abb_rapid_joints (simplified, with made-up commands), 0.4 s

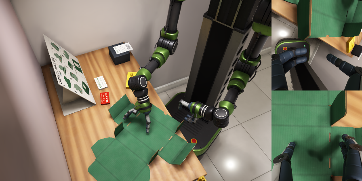R joints -11 4 95 37 -75 82, 568 -76 34, 43 0 -90, 11 -99 6, 124, tips 0 -69 148, 12 74 147, -12 70 148. L joints 9 -16 105 76 -97 86, 363 75 47, 3 -59 -81, 0 -81 59, 47, tips 0 32 129, 12 -31 131, -12 -32 131. Torso joints 658. Base. Camera 1060 364 1158, -46 -41 -79, -66 75 -1
T_ROB_R: MoveAbsJ [-10.8,3.7,94.6,36.6,-75.0,82.1], v10, fine, tool0;
T_ROB_R: g_MoveTo 124.3;
T_ROB_R: Set_thumb [0.0,-69.0,147.7];
T_ROB_R: Set_index [11.5,74.3,146.5];
T_ROB_R: Set_middle [-11.5,70.5,148.5];
T_ROB_L: MoveAbsJ [8.9,-15.6,105.0,75.7,-96.8,85.9], v10, fine, tool0;
T_ROB_L: g_MoveTo 46.9;
T_ROB_L: Set_thumb [0.0,32.5,129.4];
T_ROB_L: Set_index [11.5,-31.4,130.9];
T_ROB_L: Set_middle [-11.5,-31.5,131.0];
Set_torso [658.0];
Set_base [0.0,0.0,0.0];

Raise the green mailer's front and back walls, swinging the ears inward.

T_ROB_R: MoveAbsJ [-20.0,6.9,88.8,30.0,-64.5,94.4], v150, fine, tool0;
T_ROB_R: g_MoveTo 125.8;
T_ROB_R: Set_thumb [0.0,-75.0,145.7];
T_ROB_R: Set_index [11.5,74.0,146.2];
T_ROB_R: Set_middle [-11.5,72.8,147.4];
T_ROB_L: MoveAbsJ [8.9,-15.7,104.9,75.7,-96.8,85.8], v10, fine, tool0;
T_ROB_L: g_MoveTo 46.8;
T_ROB_L: Set_index [11.5,-31.0,131.2];
T_ROB_L: Set_middle [-11.5,-31.8,130.7];
Set_base [-0.1,0.0,0.0];
